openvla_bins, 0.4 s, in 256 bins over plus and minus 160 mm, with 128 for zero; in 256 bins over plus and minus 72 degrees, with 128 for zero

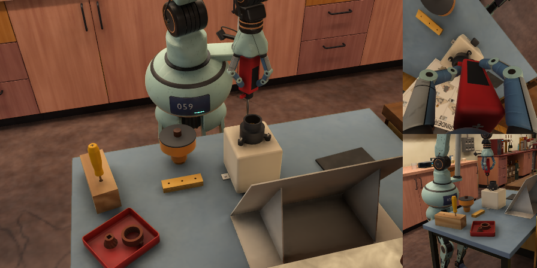R 130 -144 1144, 4 79 61, 91 -28 30, 40, tips 0 -24 144, 34 8 146, -16 20 144. Base. Camera 886, -3 -79 -61

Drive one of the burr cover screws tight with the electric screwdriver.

128 124 125 128 122 124 46 128 128 128 126 131 127 126 125 128 128 128 128
